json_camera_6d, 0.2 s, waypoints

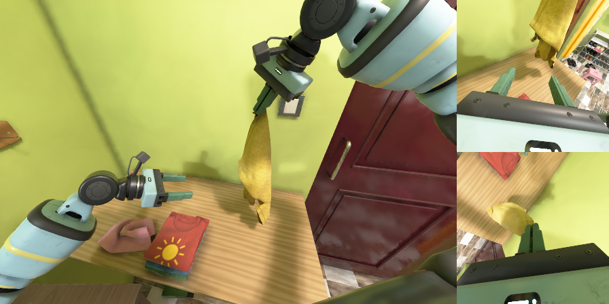R 82 -115 400, -32 52 79, -60 -76 25, 3. L -139 110 486, 80 13 59, 47 48 -74, 70. Base. Head -12 33. Camera 635, 0 -84 -55
{"right": {"position": [0.082, -0.115, 0.400], "rotation": [-0.728, 0.396, -0.559, -0.603, -0.758, 0.249], "gripper": 0.003}, "left": {"position": [-0.139, 0.110, 0.486], "rotation": [0.384, -0.865, -0.323, 0.470, 0.484, -0.739], "gripper": 0.070}, "base": [0.000, 0.000, 0.000], "head": [-0.210, 0.576]}

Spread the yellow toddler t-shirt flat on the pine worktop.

{"right": {"position": [0.082, -0.114, 0.398], "rotation": [-0.630, 0.490, -0.603, -0.708, -0.681, 0.187], "gripper": 0.000}, "left": {"position": [-0.139, 0.110, 0.486], "rotation": [0.384, -0.865, -0.323, 0.470, 0.484, -0.738], "gripper": 0.070}, "base": [0.000, 0.000, 0.000], "head": [-0.210, 0.576]}
